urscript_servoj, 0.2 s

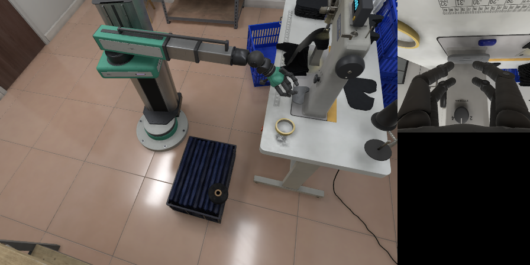R joints -77 133 138 2 -39 -93, 253 920 864, 15 76 -63, -98 19 -1, 34, tips 18 -25 147, 18 24 146, -18 24 146, -18 -25 146. Torso joints 690. Camera 995 647 1745, -48 -15 -86, -10 99 -12
servoj([-1.3494, 0.133, 0.138, 0.0264, -0.6842, -1.6184])
rq_move(187)
set_thumb([0.018, -0.025, 0.147])
set_index([0.018, 0.024, 0.146])
set_middle([-0.018, 0.024, 0.146])
set_ring([-0.018, -0.025, 0.146])
set_torso([0.690])

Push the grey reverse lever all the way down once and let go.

servoj([-1.3493, 0.133, 0.138, 0.0273, -0.6835, -1.6191])
set_index([0.018, 0.025, 0.146])
set_middle([-0.018, 0.025, 0.146])
set_ring([-0.018, -0.024, 0.147])
set_torso([0.689])
